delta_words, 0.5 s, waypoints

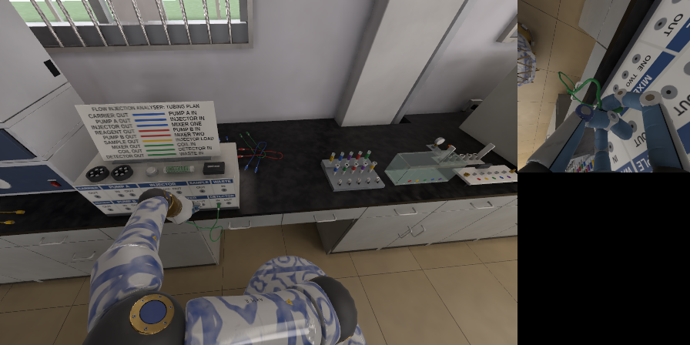R -263 619 365, 0 91 42, -2 -42 91, 14, tips 0 29 102, 8 0 126, -8 0 126. Base. Head -5 47. Camera 748, 0 73 68, 100 0 0

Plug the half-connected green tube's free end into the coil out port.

R left 147 down 14 away 10 tipaway 5 ccw 2 tipleft 1 close 2t500500499i485499489m515500489 B500500500
